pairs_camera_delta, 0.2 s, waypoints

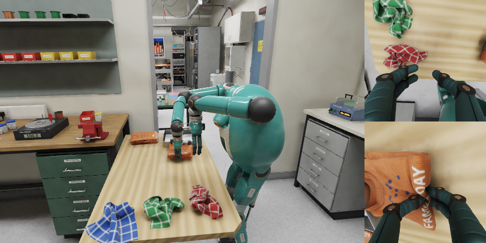R -21 220 1344, 5 80 59, -9 60 -80, 0, tips 0 -6 142, 12 8 144, -12 9 144. L 64 136 995, 2 95 32, -9 -32 94, 28, tips 0 23 146, 12 -22 147, -12 -22 147. Base. Camera 668, -2 -95 -32

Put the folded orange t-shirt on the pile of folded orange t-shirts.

R: position x=-1 y=-30 z=-5 thumb thumb_x=+0 thumb_y=+22 thumb_z=-14 index index_x=+0 index_y=-18 index_z=-9 middle middle_x=+0 middle_y=-19 middle_z=-10 | L: position x=-1 y=+0 z=+1 rotation rx=+0.5 ry=+0.0 rz=+0.0 grip=+1 thumb thumb_x=+0 thumb_y=+0 thumb_z=+0 index index_x=+0 index_y=+0 index_z=+0 middle middle_x=+0 middle_y=+0 middle_z=+0
